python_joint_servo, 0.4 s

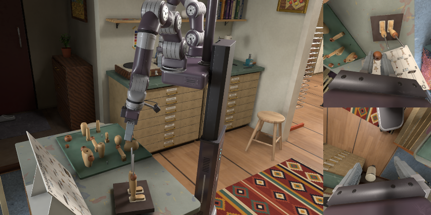R joints 20 7 31 124 1 18 -21, 305 -276 359, 0 0 -100, 0 100 0, 94. L joints 91 38 23 98 30 17 -98, 89 595 276, 14 10 -98, -36 93 4, 24. Torso joints 982. Base. Camera -376 1427 799, 34 -86 -39, -92 -38 4
right.servo_j([0.350, 0.121, 0.547, 2.163, 0.009, 0.310, -0.359])
right.gripper.move(0.094)
left.servo_j([1.580, 0.670, 0.407, 1.705, 0.518, 0.299, -1.703])
left.gripper.move(0.024)
torso.move(0.982)
base.move(0.000, 0.000, 0.000)

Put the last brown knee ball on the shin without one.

right.servo_j([0.350, 0.121, 0.547, 2.162, 0.006, 0.310, -0.356])
left.servo_j([1.626, 0.741, 0.349, 1.637, 0.432, 0.334, -1.613])
left.gripper.move(0.020)
